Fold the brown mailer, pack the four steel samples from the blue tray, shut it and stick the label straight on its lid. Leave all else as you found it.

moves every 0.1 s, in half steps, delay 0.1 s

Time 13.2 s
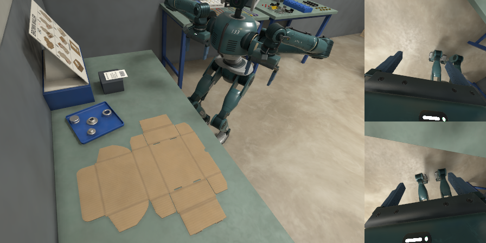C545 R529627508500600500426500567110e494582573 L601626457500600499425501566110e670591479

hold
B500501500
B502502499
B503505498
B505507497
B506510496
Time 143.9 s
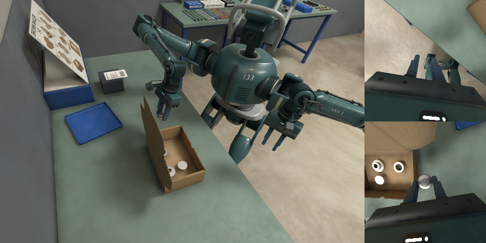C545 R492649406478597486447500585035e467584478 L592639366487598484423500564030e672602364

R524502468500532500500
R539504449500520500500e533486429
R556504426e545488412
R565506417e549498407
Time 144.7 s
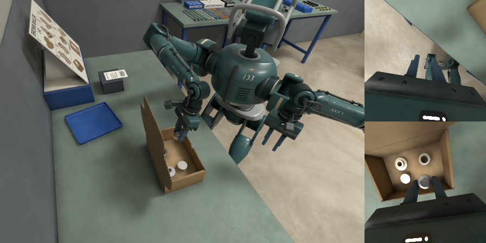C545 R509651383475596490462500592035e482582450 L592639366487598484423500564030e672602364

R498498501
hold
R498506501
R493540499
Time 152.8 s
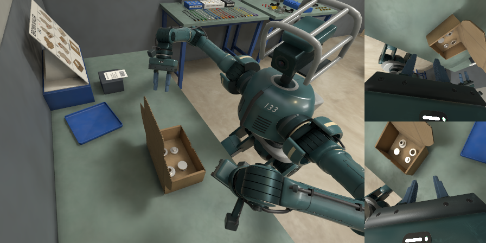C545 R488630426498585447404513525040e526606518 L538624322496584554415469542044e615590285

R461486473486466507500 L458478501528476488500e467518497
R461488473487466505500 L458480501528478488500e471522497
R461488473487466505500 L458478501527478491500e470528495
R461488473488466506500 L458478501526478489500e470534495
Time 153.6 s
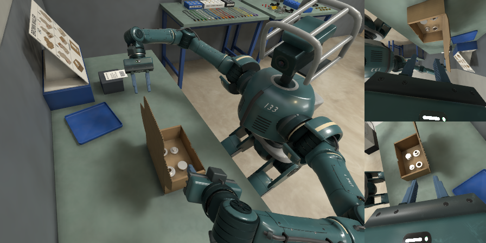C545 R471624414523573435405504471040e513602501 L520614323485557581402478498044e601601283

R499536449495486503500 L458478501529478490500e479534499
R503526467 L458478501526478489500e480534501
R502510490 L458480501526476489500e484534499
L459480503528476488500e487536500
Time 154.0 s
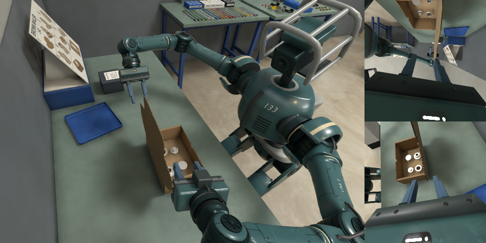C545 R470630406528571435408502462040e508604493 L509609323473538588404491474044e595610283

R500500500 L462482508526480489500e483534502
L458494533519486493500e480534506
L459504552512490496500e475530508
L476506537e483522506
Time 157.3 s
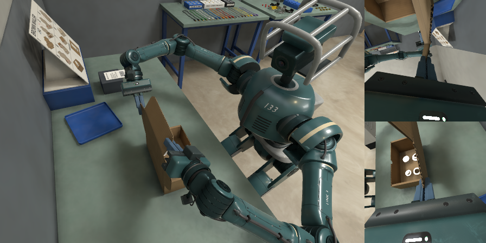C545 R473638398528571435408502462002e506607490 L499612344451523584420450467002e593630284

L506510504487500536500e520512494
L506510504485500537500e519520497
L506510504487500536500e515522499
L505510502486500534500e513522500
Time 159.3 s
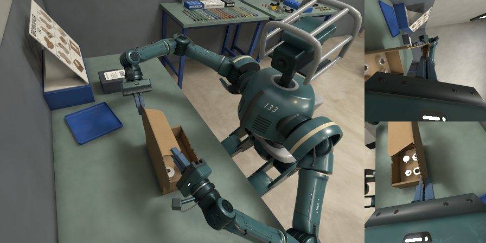C545 R473638397528571435408502462002e506607490 L502624345441490580535407514007e602661292

hold
hold
hold
L504504495
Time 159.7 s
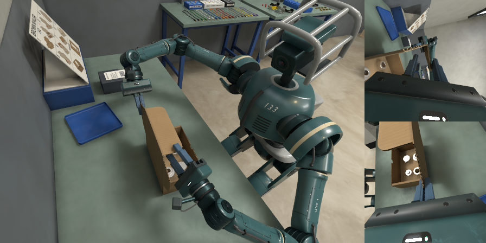C545 R473638398528571435408501461002e506606490 L502624345441490580538409516036e602661292

L525508465500502500500
L543510435496502502500
R501500497500500500500 L502498499500500500500
hold
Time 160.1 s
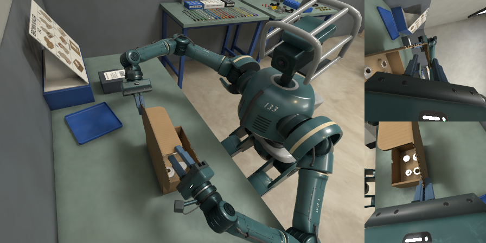C545 R473638398528571435408501461002e506606490 L504624343441490580538409516036e603661292

hold
hold
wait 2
L500502500e506484490
Le510464477
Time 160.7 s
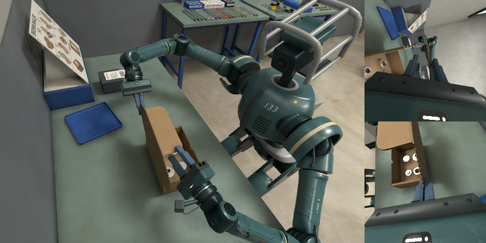C545 R473638397528571435408501461002e506607490 L504624343441490580538409516036e604661292

Le513458473
Le512458476
Le511458478
Le508456480
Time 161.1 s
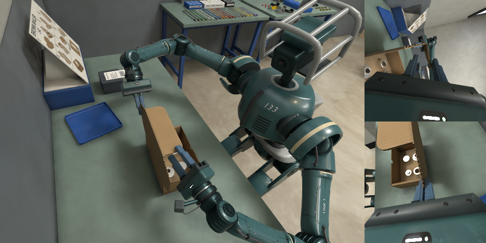C545 R473638397528571435408501461002e506607490 L504624343441490580538409516036e606653287

L499502498e506466486
Le502486495
hold
hold
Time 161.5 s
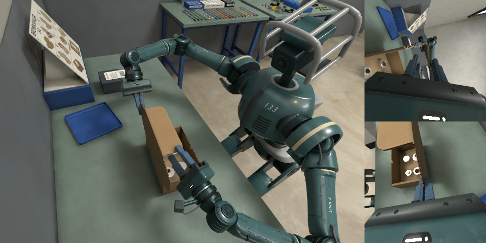C545 R473638397528571435408501462002e506606490 L504624343441490580538409516036e607646284

L520504469500502496504e521506498
L538506442497506495500e535512498
L531500446486510503500e514512502
L513494464474514511500e481512507
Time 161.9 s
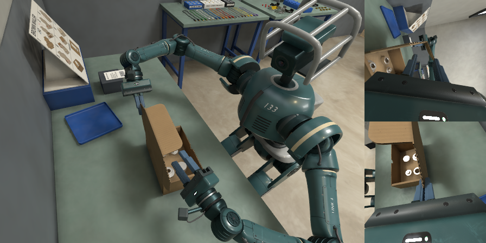C545 R473638397528571435408501461002e506607490 L508625337442492581536408516040e612648283

L504492473470516516500e466504508
L503492471470516516500e466490504
L503492471470514516500
L502492474470514516500
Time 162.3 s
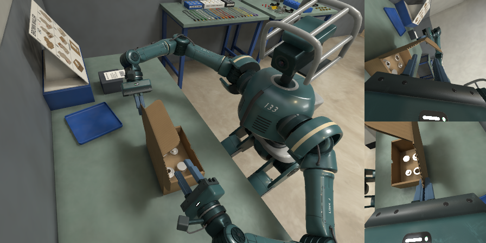C545 R473638397528571435408501461002e506606490 L510623329452505588547417530040e606648284

L500496478470516516500
L496498479468516516500
L497498481468514516500
L496500484470514516500
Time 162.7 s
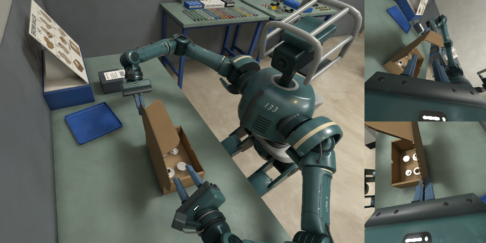C545 R473638397528571435408501461002e506606490 L510622323462523590562435543040e597641285

L496502484470516516500
L494502485470516516500
L494502485470514516500e479466502
L494502485471514517500e482464500
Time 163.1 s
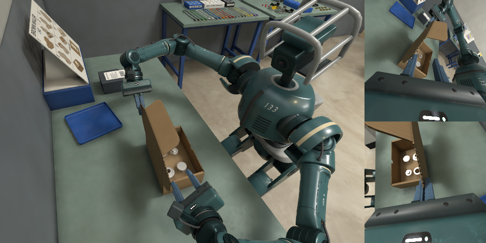C545 R473638397528571435408501461002e506606490 L509622320469537587573451547040e591636286

L494502485471516517500e481466503
L494504485470514516500e480474506
L494504485470514516500e482472505
L494504485470514516500e484472504
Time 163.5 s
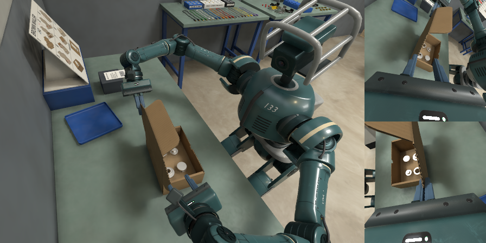C545 R473638397528571435408501461002e506607490 L508623317473553580584472547040e587629286

L494504488470514516500e485478506
L494508496470514516500
L487526514477510512500
L481544528488506506500
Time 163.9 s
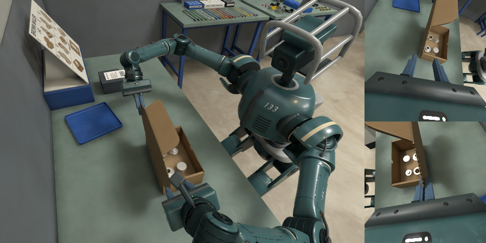C545 R473638397528571435408501461002e506606490 L506624314474567569591493541040e584625288

L487532523
L496510509
L500500500498500501500
hold
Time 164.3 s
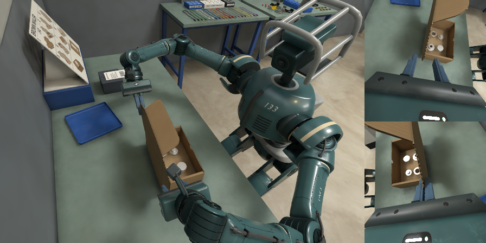C545 R473638397528571435408501462002e506606490 L504630319474570566592498538040e583627288

L499502503500500500500
L493516513
R501500497500502500500 L487530523501502502500
L484538526
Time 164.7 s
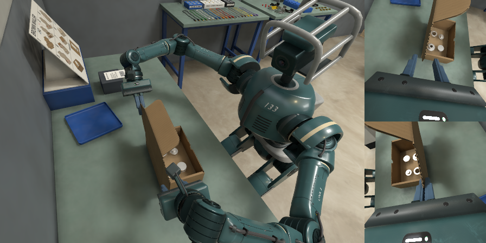C545 R473638397528571435408501461002e506606490 L503632320474571566592498538040e583628289

R499500498500502500500 L485536523499502503500
L491522514
hold
hold
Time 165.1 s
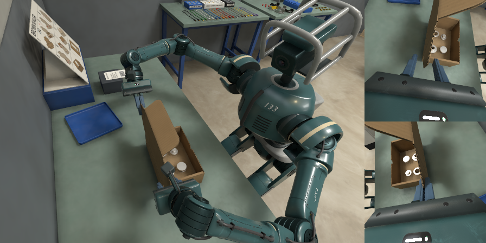C545 R473638397527571435407501463002e506606490 L500639324474571566593500537040e582632290

L500500500500500500460
hold
hold
hold
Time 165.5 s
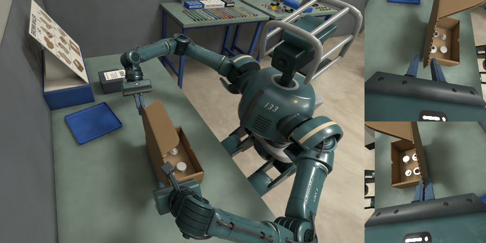C545 R473638397527571435407501463002e506606490 L500639324474571566593500537025e582632290

hold
hold
R502500499500502500500 L500500500500498500500
R507498501500516500500 L506500504500484500500
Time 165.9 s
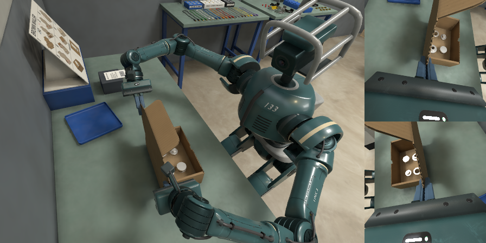C545 R473638397527571435407501463002e506606490 L500639325474571566593500537002e582632290

R513498503500530500500 L510500506500470500500
R514498502500536500500 L513500507500464500500
R513498500500536500500 L511500508499464498500e545500479
R513498500500534500500 L509502509501464497500
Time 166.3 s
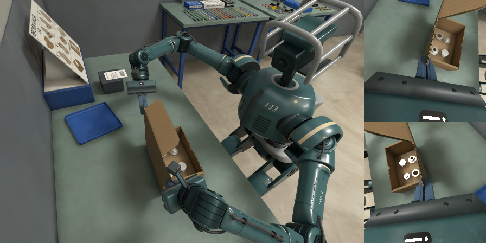C545 R475638398513571431402501482002e510606498 L502639325462571560584500554002e589634286

R515498499500534500500 L510502511501464497500
R514500497500536500500e520480521 L510502511499464498500
R514498497500536500500e519474515 L508502512499464498500
R513498495500536500500 L506504512501464497500
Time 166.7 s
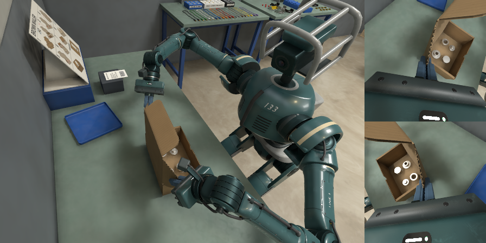C545 R478638398493571430400500510002e514603504 L504638327447571547566500575002e598634283

R513500495500534500500 L505504511501464497500
R512500494499534498500 L505504511499464498500
R512500492499536498500 L504504512499464498500
R512500492500536500500 L504504512501464497500
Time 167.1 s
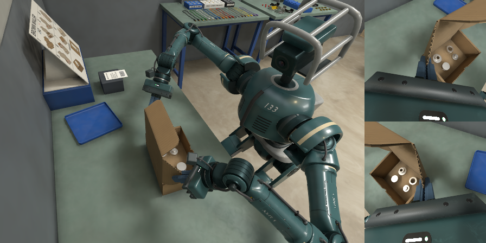C545 R481638397474571434407500537002e517597505 L506638330436570530542500591002e601632282

R512500492499534498500 L503506510501464497500
R511500490499534498500 L501506511501464497500
R510500488501536497500e492464463 L500506509501464497500
R510500488501536497500e493462456 L498506510501464497500
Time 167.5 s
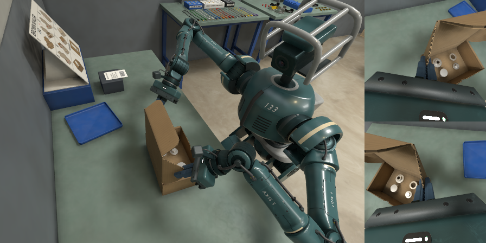C545 R484638396457571444421500561002e517591500 L507638333430570512516500599002e597631282

R510500488499534498500e493466452 L498506510501462497500
R507502487499534498500 L498506510501462497500
R507502487501536497500 L496506509501462497500
R506502486501536497500 L495506507501462497500
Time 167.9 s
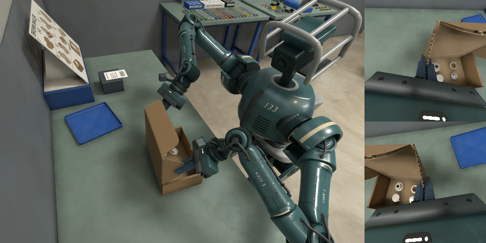C545 R486638394443571458441500581002e515583490 L507638336429570492488500599002e588630286

R506502486499536498500 L495506507501462497500
R506502486499536498500 L494508505501462497500e451478532
R504502487499532498528 L494508505501464497528e458466528
R503502492499518498500 L496506500501478497500e477476516
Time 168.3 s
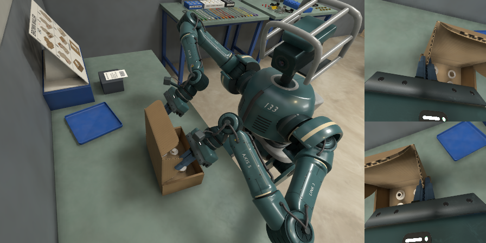C545 R487638391433571476466500594002e514577475 L506638339434570473461499592002e576626293

hold
hold
R499500498500500500500 L499506494501498497500
hold
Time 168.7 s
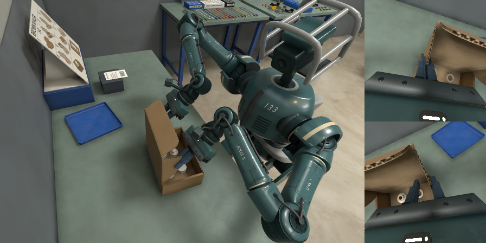C545 R487638390432571482474500597030e514576471 L506638340437570467453499588002e573623295

L499504498
hold
hold
hold
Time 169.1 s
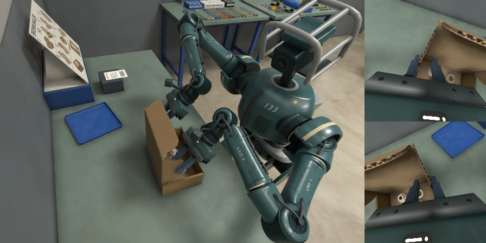C545 R487638390432571482474500597030e514576471 L506639339438571467452500588030e573623295

R503496501500498500500 L504496500500502500500
R520474517500484500500 L526476502500516500500
R536454531500470500540e523494585 L548454502500530500540e556458460
R527460535496464502500e523512598 L544460493502536504500e576468452
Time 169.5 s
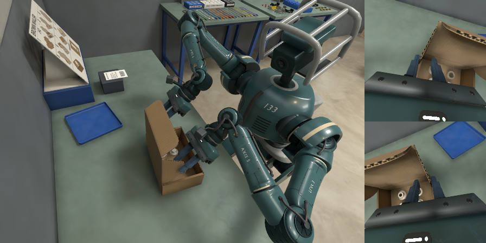C545 R490635392434571476466500594030e515576475 L510635339435571472460500592030e576623293

R507480530491464505500e515538598 L525480483505536509500
R490494528488464504500e515554596 L510494475505536511500
R487494527488464504500e518562592 L509494473505536511500
R488494529489466505500 L510496472505536511500
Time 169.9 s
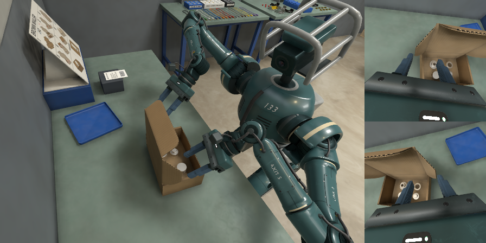C545 R491630399442567453441505581065e519583497 L515630335426567494487495599065e594621283

R485496528489466505500 L510496470505536511500
R485496528489464505500 L508496471505534511500
R487496527489464505500 L509496473505534511500
R486498525491466505500 L504496473505536511500
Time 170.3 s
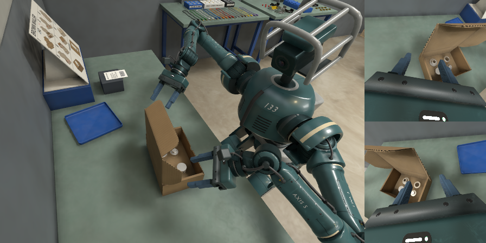C545 R488629405455560434421509561070e525598514 L517630329422560517515491598070e614625278

R483500520489466505500 L502498474506536512500
R480502515489464505500 L497500477506536512500
R480504510489464505500 L492502480504536512500
R478506505489464505500 L486506482504536512500
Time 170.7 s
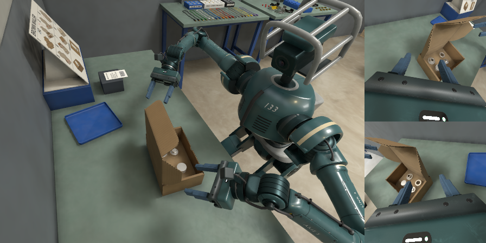C545 R485629409473552419408510537070e530608522 L517629323425552541542490590070e625627278

R478510500489464505500 L484508486506536512500
R477512494489464505500 L478510489506536512500
R475512490488464506500 L476514492504536512500
R477514490488464506500 L476514492504536512500
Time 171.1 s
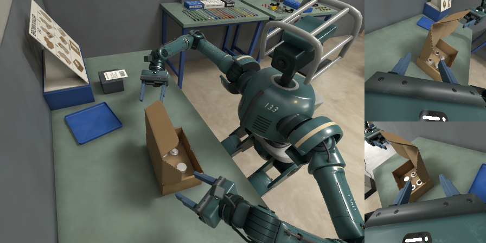C545 R480631409495544411401509510070e527611520 L513632320435544562566491575070e620632279

R477514490489464505500 L475514490505534513500
R476512488489464505500e454524454 L475512490505534513500
R476514488488466506500e454536450 L473514491504536512500e429514519
R474516489488466506500e453538443 L472512490504536512500
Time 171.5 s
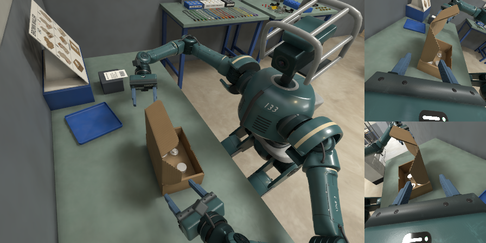C545 R474634406519536409402505481070e518615511 L508635318451536580584495554070e607639281

R477514490489468505500 L475512490505532511500
R487508493494480501500e475524461 L484508495503518505500e462504517
Le487498505
hold
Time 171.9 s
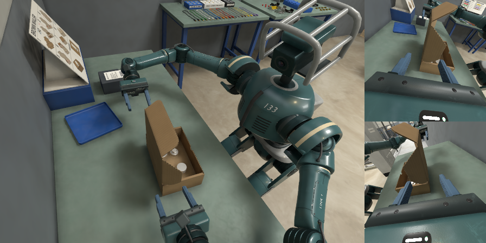C545 R470637405536531412407501463070e509622500 L503637317465531589593499537070e593640286

R500500500 L500500500500500500500
hold
hold
hold
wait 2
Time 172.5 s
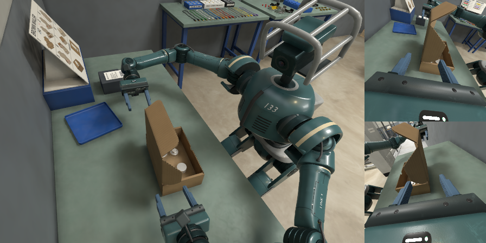C545 R470636405535531412407501463070e509622500 L503637317466531589593499536070e592640286

hold
R514500470500502500500e496510493 L488500529
R530500440500504500500e494520488 L475500560501502497500
R534502431e489526479 L475502569
R531500437e490530476 L482500565
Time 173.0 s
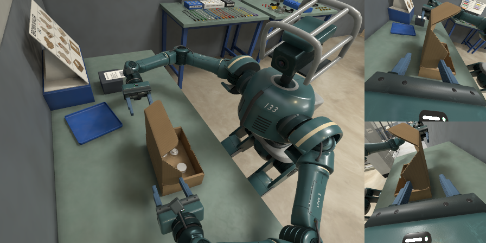C545 R474636396534531411407501464070e509624499 L500637325467531589593498535070e590640287

R528502436e486528469 L480502562
R524500438500500500470e484518465 L479500560500500500470
R521500440 L478502558
R518498443 L477500552
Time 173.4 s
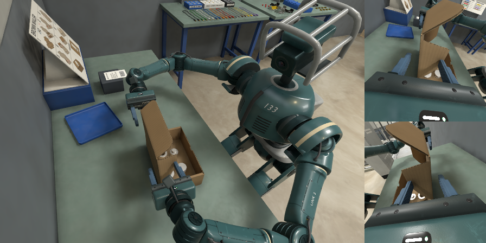C545 R480637383535531412407501464060e506630492 L496637339467531589594498535066e586642290

R509500466500502500500 L485498532
hold
R502500499500500500497
R502500499500500500490 L499500498501500502490
